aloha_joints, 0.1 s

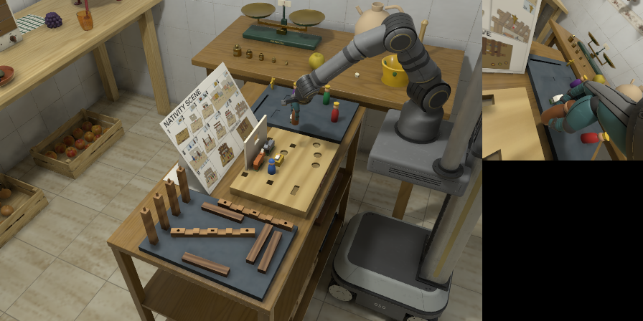R joints -43 27 -23 111 -39 44 109, 479 65 117, 0 0 -100, 54 -84 0, 23, tips 13 20 105, 18 56 106, 4 55 105. Torso joints 525. Base. Camera 35 1281 1052, 37 -65 -67, -89 -45 -5
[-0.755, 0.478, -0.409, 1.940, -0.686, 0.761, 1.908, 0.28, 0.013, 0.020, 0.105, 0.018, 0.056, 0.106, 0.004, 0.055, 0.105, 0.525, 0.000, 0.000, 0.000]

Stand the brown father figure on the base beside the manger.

[-0.822, 0.536, -0.315, 1.840, -0.657, 0.854, 1.956, 0.10, 0.014, 0.027, 0.104, 0.018, 0.050, 0.105, 0.004, 0.054, 0.105, 0.526, 0.000, 0.000, 0.000]
